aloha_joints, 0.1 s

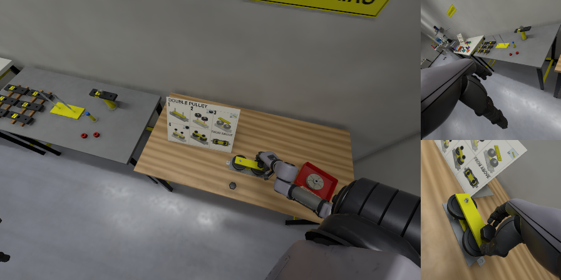R joints -36 23 89 -16 -24 57, 231 -453 967, -1 -1 -100, 90 -43 0, 50, tips 15 14 124, 23 79 125, 5 79 125, -11 40 66, -27 38 60. L joints 28 27 96 26 -87 3, 592 425 1312, 0 0 -100, -100 0 0, 96, tips 15 12 123, 26 -105 124, 5 -106 125, -16 -106 122, -40 -102 103. Torso joints 790. Base. Camera 205 -43 1883, 32 -30 -90, -69 -73 0
[0.497, 0.467, 1.672, 0.461, -1.513, 0.046, 1.00, 0.015, 0.012, 0.123, 0.026, -0.105, 0.124, 0.005, -0.106, 0.125, -0.016, -0.106, 0.122, -0.040, -0.102, 0.103, -0.627, 0.403, 1.550, -0.277, -0.417, 0.993, 0.52, 0.015, 0.014, 0.124, 0.023, 0.079, 0.125, 0.005, 0.079, 0.125, -0.011, 0.040, 0.066, -0.027, 0.038, 0.060, 0.790, 0.000, 0.000, 0.000]

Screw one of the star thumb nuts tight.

[0.496, 0.466, 1.672, 0.461, -1.512, 0.046, 1.00, 0.015, 0.012, 0.123, 0.026, -0.105, 0.124, 0.005, -0.106, 0.125, -0.016, -0.106, 0.122, -0.040, -0.102, 0.103, -0.647, 0.483, 1.585, 0.163, -0.311, 0.428, 0.52, 0.015, 0.015, 0.124, 0.023, 0.079, 0.125, 0.005, 0.080, 0.125, -0.011, 0.040, 0.066, -0.027, 0.038, 0.059, 0.790, 0.000, 0.000, 0.000]
